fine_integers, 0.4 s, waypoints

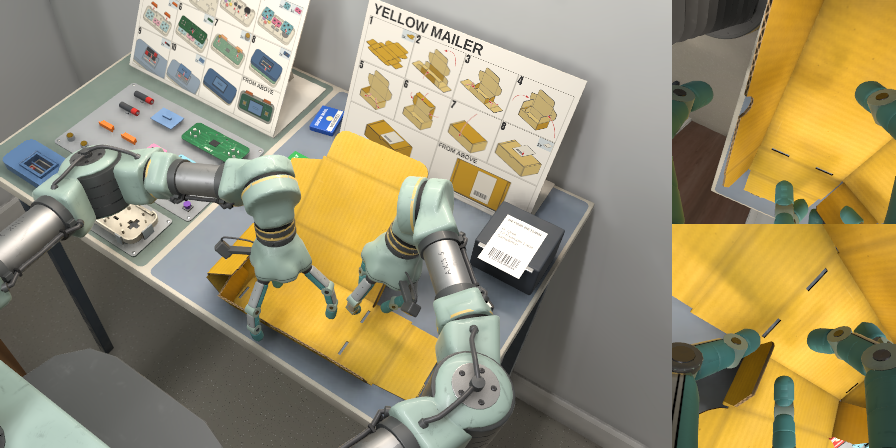R 560 -116 66, -17 24 -96, -28 92 28, 44, tips 0 -30 147, 26 15 147, -26 15 147. L 470 -20 67, -14 -19 -97, 57 79 -24, 120, tips 0 68 146, 59 -34 147, -59 -34 146. Base. Camera 24 -425 1015, 52 36 -78, 57 -82 0
56016,-11580,6552,4618,-29429,-3965,4379,0,-2996,14688,2587,1459,14666,-2598,1508,14701,46966,-1961,6710,-9318,-28954,3484,11977,0,6794,14627,5882,-3381,14660,-5894,-3366,14641,0,0,0

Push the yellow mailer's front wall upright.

55958,-11575,6582,4624,-29439,-3963,4401,0,-3006,14686,2586,1451,14696,-2628,1539,14711,46937,-1940,1958,-9324,-28976,3498,12013,0,6786,14606,5939,-3401,14629,-5932,-3375,14635,4,4,2
